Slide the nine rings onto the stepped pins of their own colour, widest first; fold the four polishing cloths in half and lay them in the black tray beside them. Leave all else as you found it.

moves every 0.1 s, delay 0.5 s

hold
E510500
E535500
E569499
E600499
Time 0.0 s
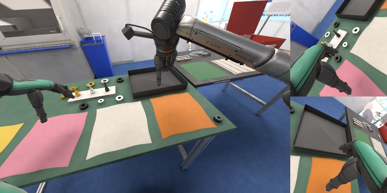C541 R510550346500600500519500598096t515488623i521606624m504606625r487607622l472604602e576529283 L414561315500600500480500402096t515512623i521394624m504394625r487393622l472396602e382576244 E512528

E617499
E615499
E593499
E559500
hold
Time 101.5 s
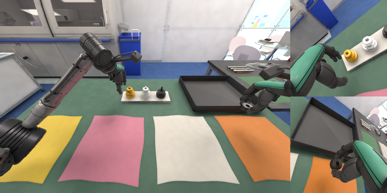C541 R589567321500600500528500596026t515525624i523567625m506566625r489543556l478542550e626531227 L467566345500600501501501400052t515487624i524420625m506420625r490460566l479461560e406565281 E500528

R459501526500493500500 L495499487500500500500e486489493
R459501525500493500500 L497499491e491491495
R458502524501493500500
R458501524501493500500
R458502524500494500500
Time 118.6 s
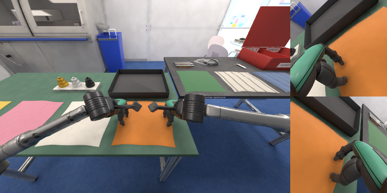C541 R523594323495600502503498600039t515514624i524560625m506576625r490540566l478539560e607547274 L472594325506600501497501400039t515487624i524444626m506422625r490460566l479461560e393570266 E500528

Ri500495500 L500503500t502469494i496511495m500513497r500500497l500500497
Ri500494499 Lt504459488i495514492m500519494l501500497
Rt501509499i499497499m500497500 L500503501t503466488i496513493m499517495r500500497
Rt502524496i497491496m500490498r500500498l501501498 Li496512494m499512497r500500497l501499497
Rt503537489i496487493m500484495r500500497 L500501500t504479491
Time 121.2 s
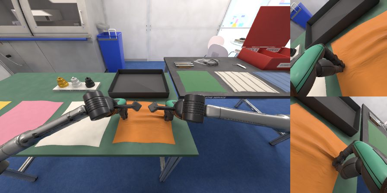C541 R523594323495600502503498600000t513543621i523544623m506557621r490543556l478542551e607547274 L472594325506600502498502400000t513457625i524452625m506448626r490460566l479461559e393570266 E500528

Rt504509496i500500499m500501500r500499502l500499501 Lt503484492i498503498m500504496r499500500l501500500
Rt502485503i502521503m500516503r500498506l501498506 Lt501514501i501482502m500484501r499500503l500500502
Rt502469504i501535503m500523504r500496507 Lt501535501i502468501m501471501r500500504l499499504
Rt501467503i501532501m500525503r500498507 Lt502536501i500468501m500473501r500499503l500499503
Rt500477501i500532499 Lt502541499i500473500m500473500r500500502l500500502
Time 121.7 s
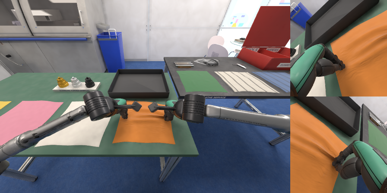C541 R523594323495600502503498600000t513543621i523544623m506557621r490543556l478542551e607547274 L472594325506600502498502400000t514451624i524453625m506448625r491460561l479461555e393570266 E500528

Rt500484500i498525497m500510500r500501503l500500502 Lt501533497i498488499m499482499r500500502
Rt499487500i498517497m500506500r500500502 Lt501530496i499496499m499487498l500501501
Rt499488500i500502501l500500502 Lt502524497m499497500
R500502498t499488500i501494502 Lt499495501i500504500m500503501
Rm501501501l500499501 Lt500470502i499512500m500512501r500500497l501499498
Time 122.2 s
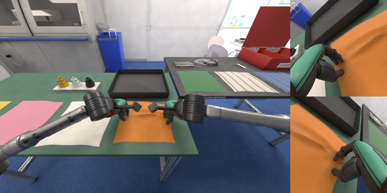C541 R523594323495600502503498600042t516519624i524572626m506579625r490540563l479540557e607547274 L472594325506600502498502400036t515474624i525423626m507422625r490460564l479460558e393570266 E500528

Rt499499500i500498500 Lt501455497i499517499m500519499
Rt500511500i500497500m500496500r500501499l500500499 Lt502454492i499516498m500520497r500500497l501499497
R500503500t501521499i500494500m500492499r500500497l501500497 Lt502466492i499512497m500513497r500500497l500500498
Rt501530496i499489500m500487498 L500501501t500490498i500508499m500509499r500500497l500500498
Rr500500497l501501497 Lt498505504i500505500m500503501r500500497l500500498
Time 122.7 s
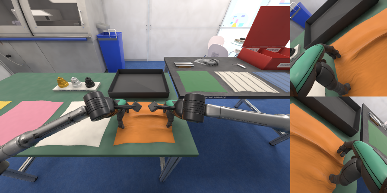C541 R523594323495600502503498600064t515508624i524586625m506587625r490540566l479540559e607547274 L472595325506600502498502400072t517501623i524417625m506410624r490460566l478461559e393570266 E500528

Rt501520496i500493499m500493499r500500497 L500500500t498510505i501501501m500500502r500500497l500499498
R500501501t500505499i500495499m500494500l500500498 Li501501501m500500502l500499498
Rt499497502i500497500m500496501r500500497l500500498 Lt499507503r500499497l500499498
R500502499t499494503m500498501l500500498 Lt499507503r500499499
Rr499501498l500501498 Lr499498500l501500500
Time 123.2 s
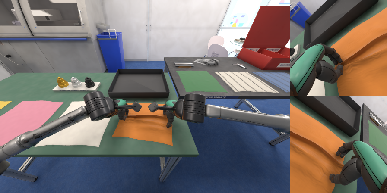C541 R523594323495600501503499600032t516529622i523576625m506577624r491540563l479539556e607547274 L472595325506600501498501400007t517457619i523437623m506434622r490460561l479460555e393570266 E500528

Rm500498500l500501499 Lt499506502r499499502l500501502
Rt500496501i501500500r499501500l500500501 Lt499507502r500500503l500501503
Rt500495501r500501502l500499502 Li500500501m500499501r500501503l500501503
Ri501501500r500500503l500499503 Lr500501503
Rm500499501r500500503 Ll501500502
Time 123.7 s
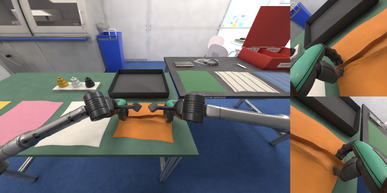C541 R523594323495600502503498600026t515532623i523571625m507574624r491540559l479540554e607547274 L472595325506600501498501400011t516462622i524437624m506434624r490459558l478459553e393570266 E500528

Rt500494502l501500502 Lr500500502
Rr500500502l501500502
Lr500500502l500501501
Rr500500502
hold
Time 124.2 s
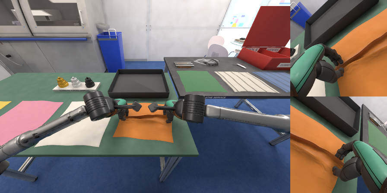C541 R523594323495600502503498600026t516531623i524572625m507574624r490541561l478540555e607547274 L472595325506600501498501400012t516463622i524438625m506435624r490459562l478460556e393570266 E500528

Rl500500501 Ll500500501
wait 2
R500502498 L500500499
R500500498 L500498499
R500496499499500500500 L500495499
R500493499t499497500m500498500 L500491500
R500489499499500500500 L500488500
R500487500t500492500i500503501m500503500r500499501l500499501 L501486499499500500500t500507501i500493500m501497501r500500501l501500501
R500488500499500500500t500487500i500508500m500509500 L501488499t500513501i500488500m501491501
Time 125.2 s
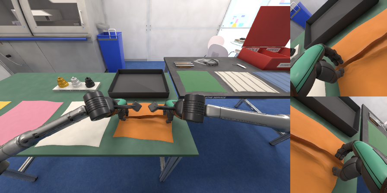C541 R523593323495600502503498600028t516530624i524572625m507574625r490541565l479540558e607547274 L472594325506600501498501400015t516466623i524437626m506434625r490460565l478461559e393570266 E500528

R500491500t500485500i500510500m500511500 L500491500499500501500t500517500i500483500m500486500
R500494500499500500500t500490500r500500501 L500493500t500516500i500485500m500486500
R500496500 L500495500
R500498500 L500498500m500496500
hold
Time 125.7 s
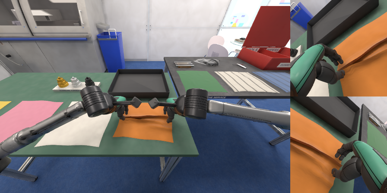C541 R523589323495600501503500600036t515523624i524574625m507574625r490540565l479539559e607545274 L472589324506600500498500400024t515472624i524434626m506432625r490460565l479461559e394568268 E500528

hold
hold
hold
hold
hold
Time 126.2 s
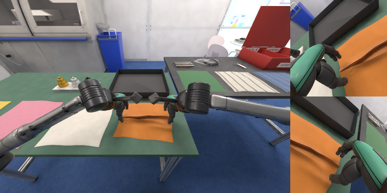C541 R523587323495600499503501600058t515510624i524583625m507584625r490540566l478539559e607544274 L472587324505600500498500400058t515490625i524417626m506417626r490459566l479461560e394568269 E500528

L500501500
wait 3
Li500499500
Lt500505500i500493501m500496500r500500503l500500501
Lt500513501i498489501m499489501r499499525l501502514
Lt500519499i498482499m498481500r497474551l499491537
Lt500517498i498484498m498481500r497447552l495459547
Lr498435530l491435528
Lm499494499r500461507l494444506
Lr501482498l499475496
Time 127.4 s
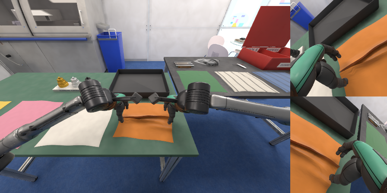C541 R523587323495600499503501600058t515510624i524583625m507584625r490540566l478539559e607544274 L472587324505600500498500400069t515495625i523410626m506413626r490461572l479462563e394568269 E500528

Lr500493498l501493497
Ri500502501 Lr500494499l500496498
Rt500495501i499507502m499504501r500499505l501500501
Rt500487501i498515501m499511501r499501524l501498514
Rt500481499i497516499m498518500r497526550l499510538
